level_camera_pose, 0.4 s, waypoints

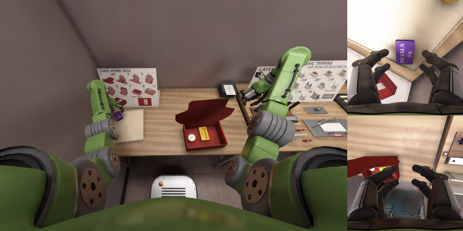R 418 510 418, -17 98 -1, 98 17 8, 30, tips 18 -23 147, 18 23 147, -18 23 147, -18 -23 147. L -433 719 480, 0 100 0, -79 0 -61, 71, tips 18 43 146, 18 -43 147, -18 -43 146, -18 43 147. Base. Head 0 57. Camera 781, 0 84 54, 100 0 0
R604627354483598499598517508030t500500500i500500500m500500500r500500500 L392680370500600500421500439071t500500500i500500500m500500500r500500500 B500500500 E500500

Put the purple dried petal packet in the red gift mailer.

R604627354483598499598518508030 L392688370500600500421500439071m500499500r500501500
